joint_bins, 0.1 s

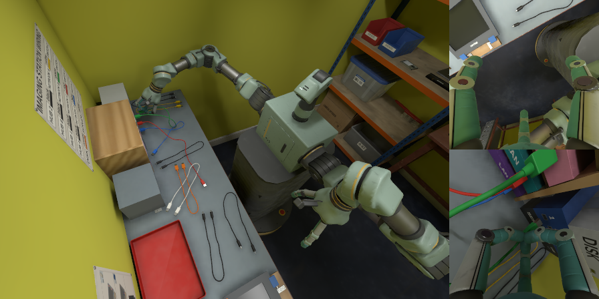R joints 123 75 -124 94 -115 69 -114, 550 -532 889, 53 -7 -84, 34 -90 29, 0, tips 0 -7 134, 6 4 130, -7 7 134. L joints 155 63 -104 114 -113 160 -101, 270 334 1126, 0 0 -100, 0 -100 0, 142, tips 0 82 147, 71 -41 147, -71 -41 147. Torso joints 221. Base. Camera 630 328 1714, -34 -45 -82, -86 49 9

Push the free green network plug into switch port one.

127 128 129 127 130 126 127 0 128 128 128 128 128 128 128 128 128 128 128 128 128 128 128 128 255 128 128 128 128 128 128 128 128 128 128 128 128 128
